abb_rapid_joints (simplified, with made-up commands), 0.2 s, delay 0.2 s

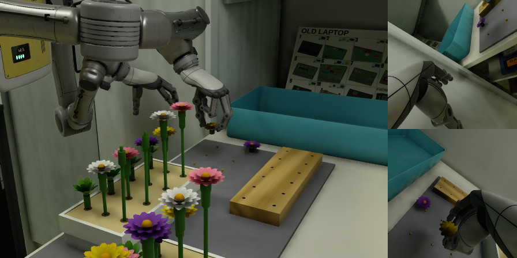R joints 82 29 -75 95 -131 95 -76, 605 10 102, 0 0 -100, 93 -38 0, 33, tips 14 25 134, 26 74 135, 7 74 135, -11 46 62. L joints -1 7 -45 139 -51 -110 26, 396 208 70, 11 37 -92, -95 -24 -21, 104, tips 9 10 133, 25 -112 135, 6 -113 135, -11 -113 131. Torso joints 713. Base. Camera 769 -1013 459, -19 92 -34, 98 20 -1
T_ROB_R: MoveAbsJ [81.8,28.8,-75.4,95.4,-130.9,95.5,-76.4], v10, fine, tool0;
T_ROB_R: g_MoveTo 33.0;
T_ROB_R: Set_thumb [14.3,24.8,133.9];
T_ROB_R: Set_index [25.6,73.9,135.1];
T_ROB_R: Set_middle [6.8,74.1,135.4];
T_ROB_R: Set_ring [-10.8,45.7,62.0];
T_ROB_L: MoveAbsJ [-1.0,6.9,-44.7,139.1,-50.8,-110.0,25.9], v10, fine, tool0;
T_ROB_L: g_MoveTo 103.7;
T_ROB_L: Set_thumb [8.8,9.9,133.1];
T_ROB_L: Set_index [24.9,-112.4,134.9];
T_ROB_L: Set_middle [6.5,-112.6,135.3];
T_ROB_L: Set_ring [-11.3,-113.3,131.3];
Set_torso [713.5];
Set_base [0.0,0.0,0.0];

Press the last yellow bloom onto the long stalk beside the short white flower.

T_ROB_R: MoveAbsJ [85.8,38.7,-70.5,103.2,-123.5,99.7,-79.5], v300, fine, tool0;
T_ROB_R: g_MoveTo 17.7;
T_ROB_R: Set_thumb [13.3,31.8,132.9];
T_ROB_R: Set_index [25.5,71.1,134.7];
T_ROB_R: Set_middle [6.2,70.7,134.4];
T_ROB_R: Set_ring [-10.7,44.9,62.4];
T_ROB_L: MoveAbsJ [-1.2,7.0,-44.7,139.0,-50.8,-109.8,26.1], v10, fine, tool0;
Set_torso [714.8];
Set_base [-0.1,0.0,0.0];
